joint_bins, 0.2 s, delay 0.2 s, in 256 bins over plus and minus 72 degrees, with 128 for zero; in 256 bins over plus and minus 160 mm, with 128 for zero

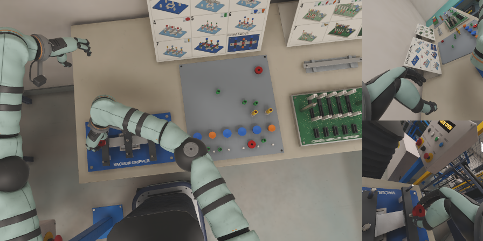R joints 83 5 -73 48 138 -84 -53, 439 143 81, 0 0 -100, -61 79 0, 22, tips 12 22 104, 20 57 105, 5 57 105. L joints 91 31 -43 36 118 -95 -12, 662 124 296, 0 0 -100, -49 87 0, 50, tips 13 -8 105, 20 -71 106, 5 -71 106. Torso joints 300. Base. Camera 308 -125 1042, 17 -2 -99, -15 -99 0

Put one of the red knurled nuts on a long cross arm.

128 127 128 127 128 127 128 24 128 128 128 128 128 128 128 128 128 128 128 128 128 128 128 128 158 128 128 128 128 128 128 128 128 128 128 128 128 128
